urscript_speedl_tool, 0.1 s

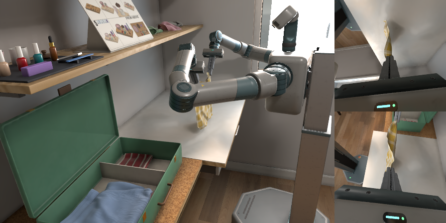R 247 420 1641, -25 82 -52, -91 -1 41, 2. L 142 418 1410, 24 81 53, -92 2 38, 2. Base. Camera 738, -2 38 93, 100 7 0

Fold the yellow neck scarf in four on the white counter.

speedl(in_tool([0.004, 0.000, -0.002, 0.00, -0.02, -0.03]), a=5) # right
rq_move(255) # right
speedl(in_tool([-0.003, -0.005, 0.000, 0.00, 0.00, 0.00]), a=5) # left
rq_move(255) # left
set_base([0.000, 0.000, 0.00])
